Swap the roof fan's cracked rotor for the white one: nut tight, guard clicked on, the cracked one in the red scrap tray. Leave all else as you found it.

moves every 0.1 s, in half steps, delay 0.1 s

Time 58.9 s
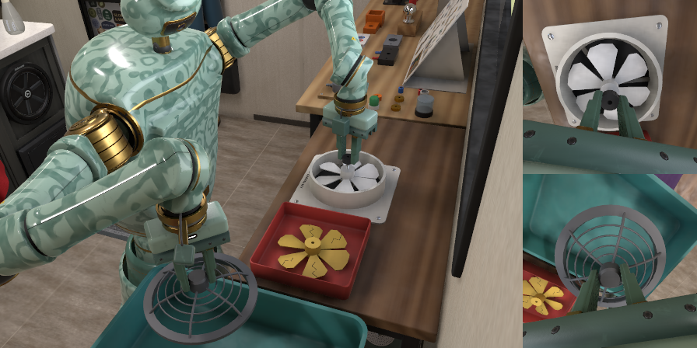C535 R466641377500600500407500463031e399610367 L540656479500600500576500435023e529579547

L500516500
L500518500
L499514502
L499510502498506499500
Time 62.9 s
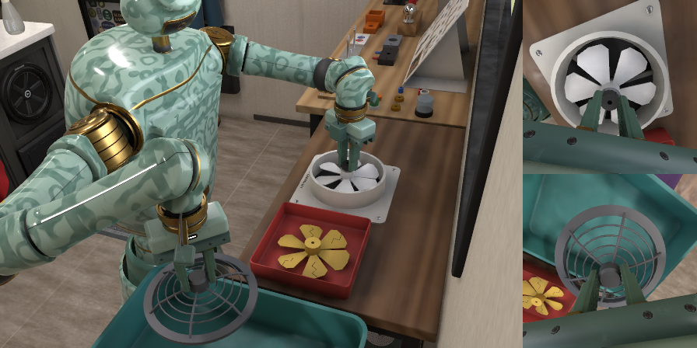C535 R466641377500600500407500463031e399610367 L540661479500600500558500419023e536634545

L496502500499500502515
hold
hold
hold
L499498502500496500500
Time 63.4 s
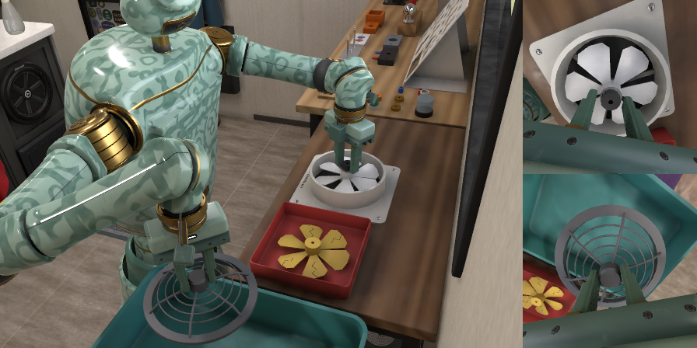C535 R466641377500600500407500463031e399610367 L540661479500600500558500419038e535634545

L499498502500476500500
L500500500500450500500
L500500500500422500500
L502498501500400500500
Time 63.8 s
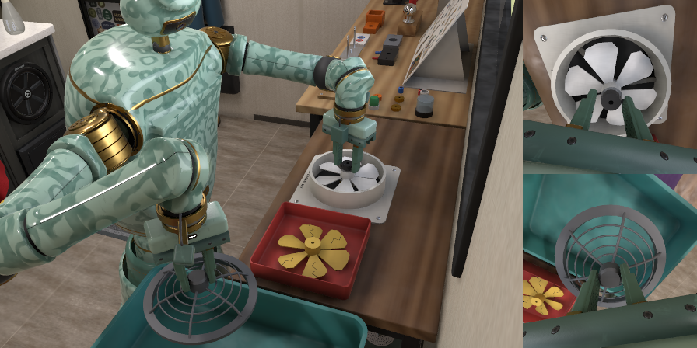C535 R466641377500600500407500463031e399610367 L540662479500600500577500436038e536633546

L499498502500390500500e507466512
L499498502500388500500
L500498500500388500500
L500498500500388500500
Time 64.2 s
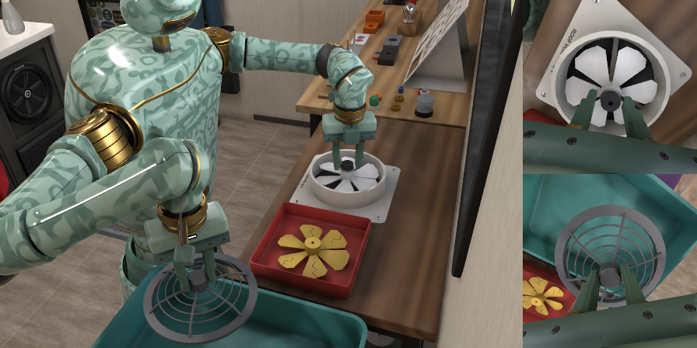C535 R466641377500600500407500463031e399610367 L540661479500600500599500512038e538625549

L499498502499388502500
L499498502499388502500
L499498502500388500500e501466503
L500498500502388501500
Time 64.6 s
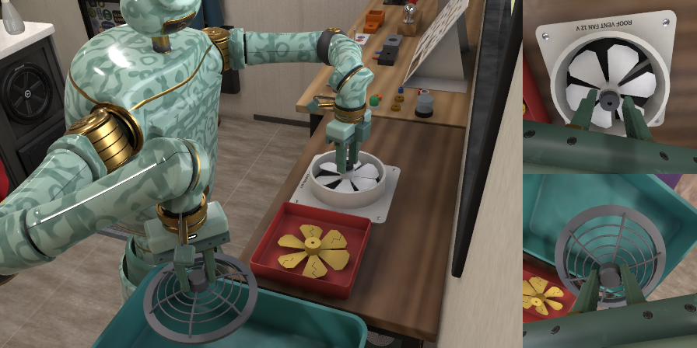C535 R466641377500600500407500463031e399610367 L540661479500600500558500582038e538616550

L498498499499388502500
L498498499500388500500
L499498502500388500500
L499498502500388500500
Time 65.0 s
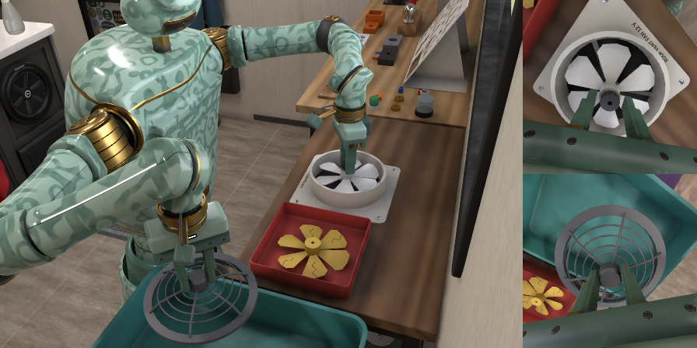C535 R466641377500600500407500463031e399610367 L540661479501600500468500595038e538606551

L499498502499388502500
L499498502499388502500
L500498500500388500500
L500500500502388501500
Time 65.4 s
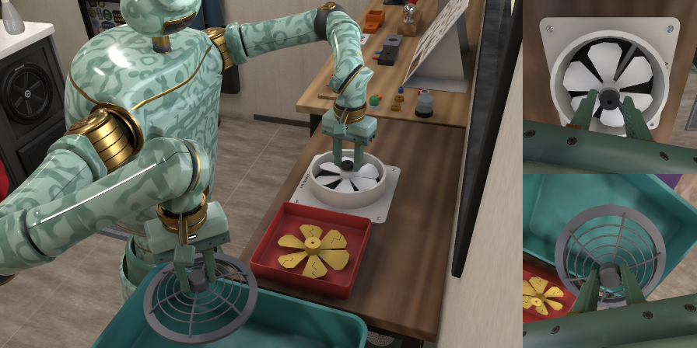C535 R466641377500600500407500463031e399610367 L540661479500600500413500549038e537600551

L497500501502388501500
L499498502500388500500
L499498502498388499500
L497498501499388502500
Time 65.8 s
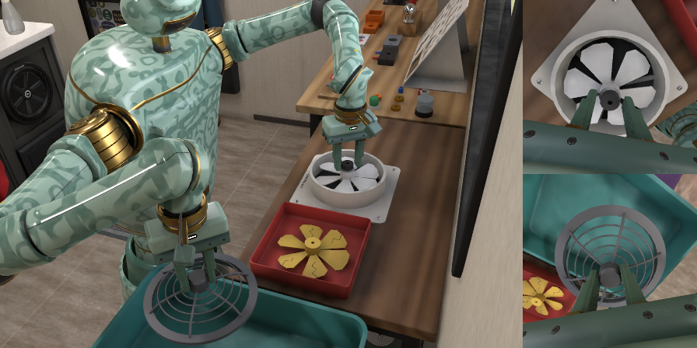C535 R466641377500600500407500463031e399610367 L540661479500600501405500469038e535592549

L498498499499388502500
L500498500500388500500
L500498500500388500500
L499498502500388500500e490480493
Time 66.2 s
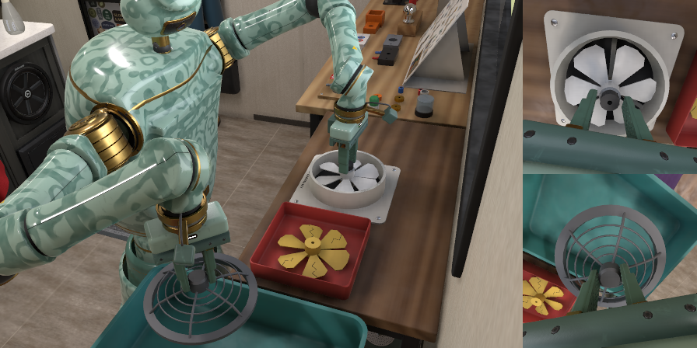C535 R466641377500600500407500463031e399610367 L540661479500600500460500409038e531584547

L499498502500388500500e498496499
L499500502499392502500e500500500
L500500500498410499500
L500498500498434499500
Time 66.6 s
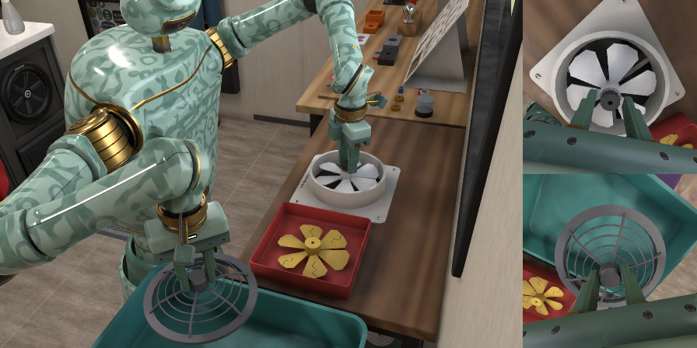C535 R466641377500600500407500463031e399610367 L540661479499600500538500407038e530581546

L499498502500464500500
L499498502
hold
hold
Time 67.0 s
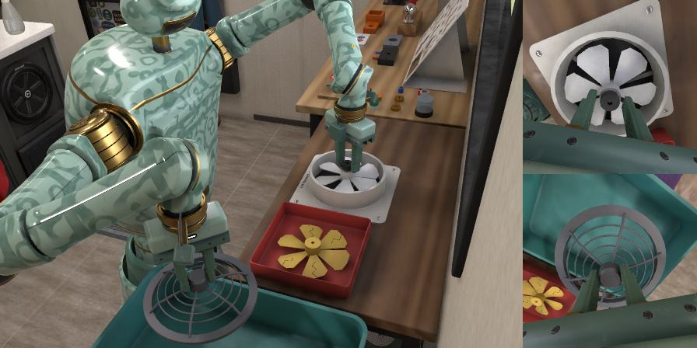C535 R466641377500600500407500463031e399610367 L540661479500600500558500419038e528578545

L498500499500500500462
hold
hold
hold
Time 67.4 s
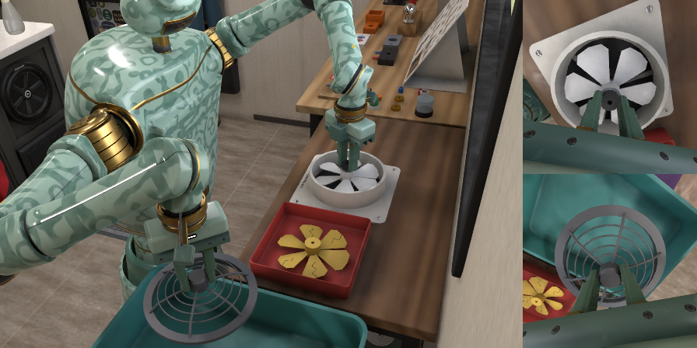C535 R466641377500600500407500463031e399610367 L540661479500600500558500419023e528578545

L499500502500504500500
L499500502500524500500
L500500500500550500500
L500500500500580500500
L500500500500602500500
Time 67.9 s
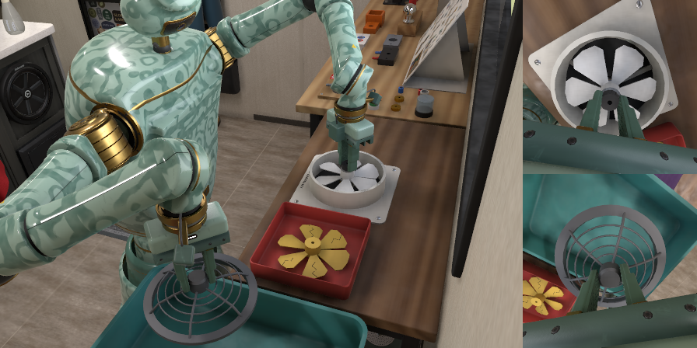C535 R466641377500600500407500463031e399610367 L540661479500600500542500409023e529580546

L499500502500610500500
L499500502500612500500
L499500502500612500500
L499500502500612500500
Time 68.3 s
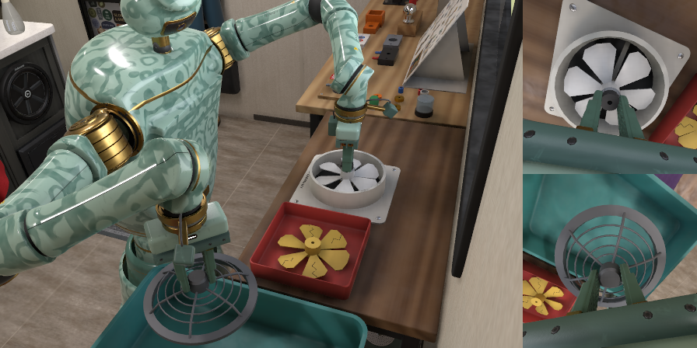C535 R466641376500600500407500463031e399610367 L540661479499600500465500406023e534589549

L499500502500612500500
L499500502498612499500
L499500502498612499500
L499500502500612500500
